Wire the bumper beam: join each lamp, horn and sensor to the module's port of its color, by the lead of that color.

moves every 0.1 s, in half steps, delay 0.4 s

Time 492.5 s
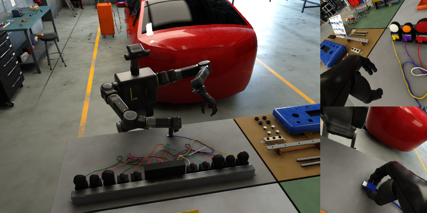C534 R509793600486599501508500600013t515531624i524559625m506559625r490541558l478541552e442736570 L574745598493599488411499546044t516483624i524424625m506424625r490460566l478461560e579702690

R413434436499446502500
R404456428499444502500e458440476
R398476423500444500500e448430475
R393490419502446501500e440428479
R390498417500446503500e436438483
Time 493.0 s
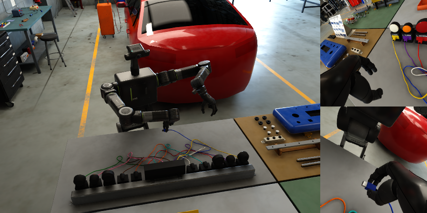C534 R498773592487599497484500599012t515532624i525559625m506559625r490542556l478541551e436724565 L574745598493599488411499546044t516483624i524424625m506424625r490460566l478461560e579702690

R390500417500446503500e436434489 Le500500503
R391498418500446500500e440426497
R391498418500446500500e435426503
R389498418499444502500e425452500
R387500417499444502500e416474498
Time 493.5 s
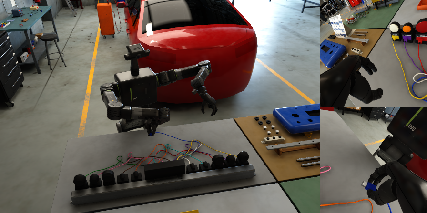C534 R473767571490599491439501579012t515532624i525559625m506559625r490543556l478541551e421708559 L573745598493599488411499546044t516483624i524424625m506424625r490460566l478461560e579702690

R388500415502446501500e410488498
R391500415502446501500e405488505
R397506415499448502500
R403514410497452500500
R416526404497458500500
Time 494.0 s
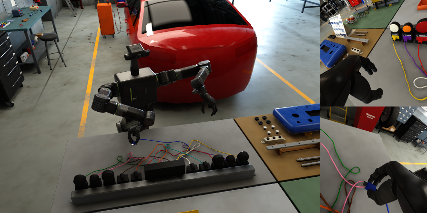C534 R445767550495599487409501541012t515532624i525559625m506559625r490543556l478541551e401694559 L574745598493599488411499546044t516483624i524424625m506424625r490460566l478461560e579703691

R430538400499466502500
R447550404500474500500
R465558414500482497500
R482556433
R494550448498496499500e516542487
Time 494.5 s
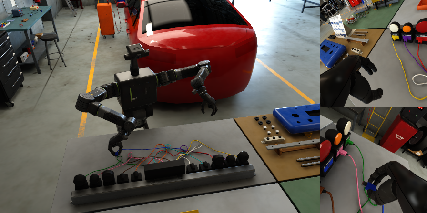C534 R420770527501599486400501498012t515532624i525559625m506559625r490543556l478541551e378694560 L573745598493599488411499546044t516483624i524424625m506424625r490460566l478461560e579703691

R501536464e513540487
R502520478e504532495
R500506490t504525490i497486494
hold
R497498500
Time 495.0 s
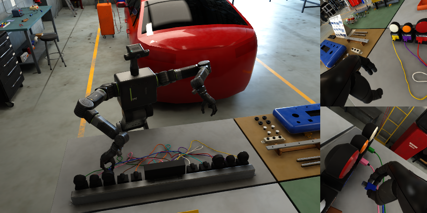C534 R413783507504599488401502485012t515531624i525559625m506559625r490543556l478541551e377703558 L573745597493599488411499546044t516483624i524424625m506424625r490460566l478461560e579703691

hold
hold
R499498494501498498500
R500498487501496498500
R501498480501492498500
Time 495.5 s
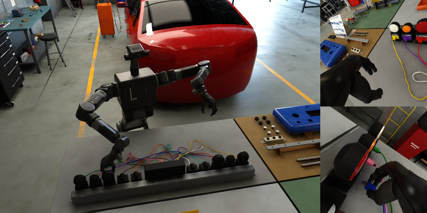C534 R413786504504599487401502484012t516531624i525558625m506558625r490543556l478541551e378708557 L573745598493599488411499546044t516483624i524424625m506424625r490460566l478461560e579703691

R501498477500492500500
R501498480
R503498484500498500500t502526490m500490495
R502498488
R500498490
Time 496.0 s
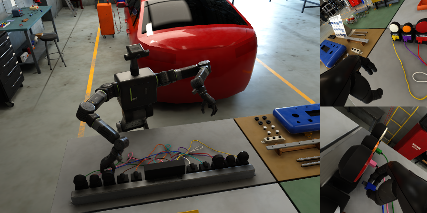C534 R413786501505599488402503482012t516531624i525558625m506558625r490543556l478541551e379708557 L573745597493599488411499546044t516483624i524424625m506424625r490460566l478461560e579703691

hold
hold
hold
R502498494497500497500
R504498493494500498500
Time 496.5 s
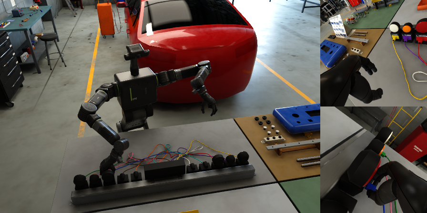C534 R414786498505599489402503480012t515531624i525558625m507558625r490543556l478541551e381709557 L573745598493599488411499546044t516483624i524424625m506424625r490460566l478461560e579703691

R505498491
R505498491500498500500
R504498495503498500500
R501498498
hold
hold
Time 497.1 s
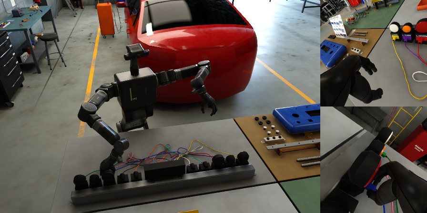C534 R414786497506599487402503480012t515531624i525558625m507558625r490543556l478541551e382709557 L573745598493599488411499546044t516483624i524424625m506424625r490460566l478461560e579703691

hold
Rt502520493i497489496m499493497
Rt501507498i499496499m500497499
Rt500499500i500501500m500501500
Rt500499500i501501500
Rt500499500i501502500m500502500
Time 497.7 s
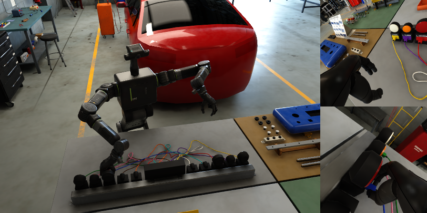C534 R414786497505599488402503480012t516531624i525558625m507558625r490543556l478541551e382709556 L573745598493599488411499546044t516483624i524424625m506424625r490460566l478461560e579703691

Rt500499500i500502500m500503500
R499498502t500497500i500504500m500504500
Rt500496500
Rt500498500
Rt500501500i500502500m500502500r500498504l500500502
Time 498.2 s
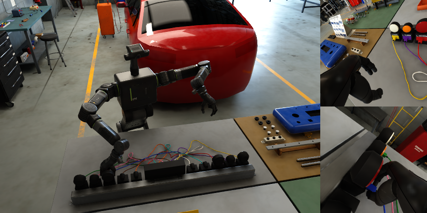C534 R414786497506599488402503479017t515528624i525561626m507560625r490543556l478541551e382709556 L573745598493599488411499546044t516483624i524424625m506424625r490460566l478461560e579703691

R497498503i499501500m500502500r500499504l500499503
R497498510500502500500r500498507l501498506
R496498520499504502500
R494500532499504502500r500500503l500500503
R492500538497506503500t500501500r500500502l500500502
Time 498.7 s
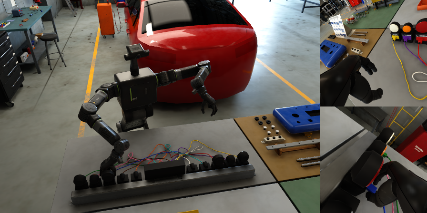C534 R414786497506599488402503479024t515526624i525565626m507564625r490543556l478541551e382709556 L573745597493599488411499546044t516483624i524424625m506424625r490460566l478461560e579703691

R492500535497506503500r500500502
R495500527499504502500
R496500515m499501501l501500501
Rr500499501
hold
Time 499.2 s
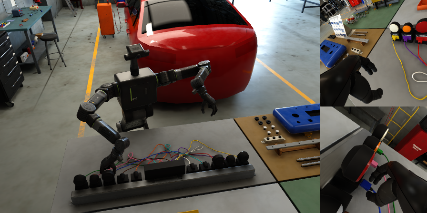C534 R413786502504599487402502482024t515527624i524566625m507565625r490541563l478540557e379708557 L573745597493599488411499546044t516483624i524424625m506424625r490460566l478461560e579703691

R499498502
hold
hold
hold
R500498503
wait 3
R500498500t500505500i500495500m500494500
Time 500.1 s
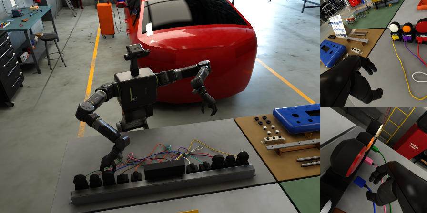C534 R413787506503599486401501484024t515527624i524566625m506566626r490540566l479540559e378708557 L573745597493599488411499546044t516483624i524424625m506424625r490460566l478461560e579703691

R503498500
R503498500t500505500i500494500m500494500
R503498500t500505500i500494500m500494500
R503498500t500504500i500494500m500494500
R503498500t500505500i500494500m500494500
Rt500505500i500494500m500494500
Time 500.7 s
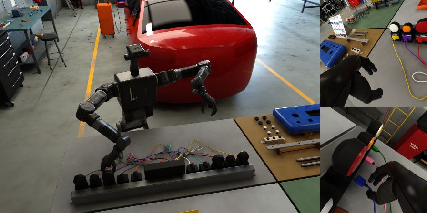C534 R414787506503599486401501484015t515531624i524561626m506561626r490540566l479540559e378708557 L573745597493599488411499546044t516483624i524424625m506424625r490460566l478461560e579703691

Rt500506500i500496500m500494500
R498498499t500507499i499499499m500494499
Rt500508499m500495499
R497500495t501510497i499493498m500496498
R496498489t503523491i497486496m499490494r500501498l500500499
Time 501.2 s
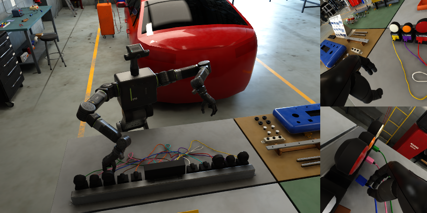C534 R415786505503599486401501484003t515535625i524555627m506553626r490540566l479540559e379708557 L573745597493599488411499546044t516483624i524424625m506424625r490460566l478461560e579703691

R496498483t505536482i495479492m498484489r500500497l500500497
R498496477t506543476i494478489m498481487
R500496474t507542477r500500497
R506494471r500500497l501501498
R507494472l501501498
